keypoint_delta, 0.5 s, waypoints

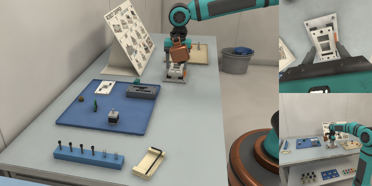R 156 450 1054, 0 100 0, 97 0 -22, 66. Camera 495, -1 48 87, 100 2 0

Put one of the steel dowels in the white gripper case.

R468455421533501488468501514
